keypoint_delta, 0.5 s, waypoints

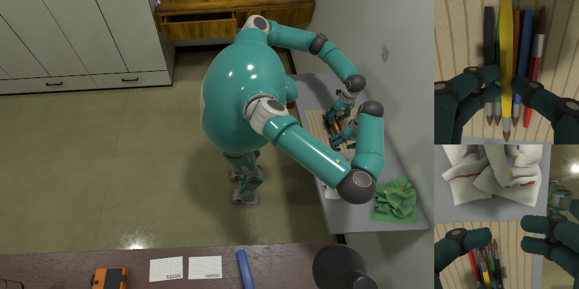R 471 879 516, -1 100 0, -100 -1 -1, 26, tips 0 -23 129, 12 21 131, -12 21 130. L 520 960 720, 0 100 -2, 100 0 4, 9, tips 0 13 145, 12 -14 146, -12 -12 147. Base. Camera 1840, -4 85 53, 100 5 0

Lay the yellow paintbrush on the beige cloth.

R500500500505500500496500500t500500499i500500500m500500500 L498516495490500500509500500t500495498i500504499m500505498 B500500500
